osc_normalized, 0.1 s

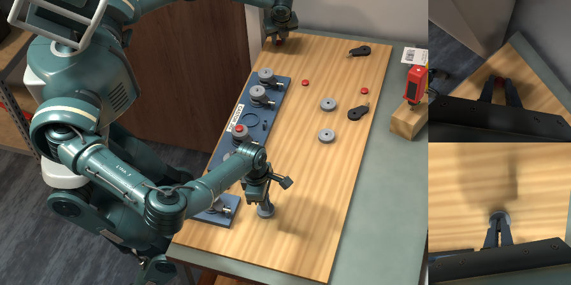R 489 -181 49, 11 -2 -99, -18 -98 0, 7. L 512 524 32, -11 30 -95, 94 33 0, 22. Base. Camera 598 -1096 1390, -15 64 -75, 99 9 -12

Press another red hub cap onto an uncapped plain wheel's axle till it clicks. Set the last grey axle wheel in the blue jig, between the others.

[-0.002, 0.018, 0.078, 0.000, 0.000, 0.000, 1.00, 0.001, -0.014, 0.073, 0.000, 0.001, -0.028, 1.00, 0.000, 0.000, 0.000]
